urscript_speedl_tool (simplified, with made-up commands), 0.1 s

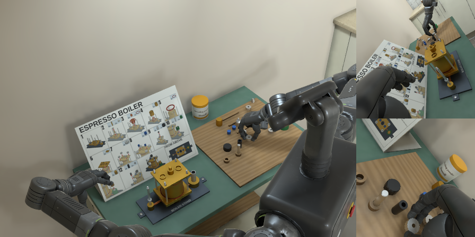R 216 1227 1256, -1 100 0, -86 -1 51, 18, tips 15 29 124, 23 62 126, 6 62 125, -10 41 57, -22 41 52. L -317 1072 858, 19 96 21, -61 28 -74, 96, tips 15 12 123, 21 -106 124, 4 -106 125, -13 -107 122, -28 -104 102. Base. Camera 1281, -4 66 75, 100 6 0

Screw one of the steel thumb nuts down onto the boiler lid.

right: speedl(in_tool([0.050, 0.014, -0.122, 0.01, 0.01, -0.04]), a=5)
right: rq_move(247)
right: set_thumb([0.000, 0.000, 0.000])
right: set_index([0.000, 0.000, 0.000])
right: set_middle([0.000, 0.000, 0.000])
right: set_ring([0.005, 0.014, -0.006])
right: set_little([0.000, 0.000, 0.000])
left: speedl(in_tool([0.000, 0.000, 0.000, 0.00, 0.00, 0.00]), a=5)
left: rq_move(0)
left: set_thumb([0.000, 0.000, 0.000])
left: set_index([0.000, 0.000, 0.000])
left: set_middle([0.000, 0.000, 0.000])
left: set_ring([0.000, 0.000, 0.000])
left: set_little([0.000, 0.000, 0.000])
set_base([0.000, 0.000, 0.00])
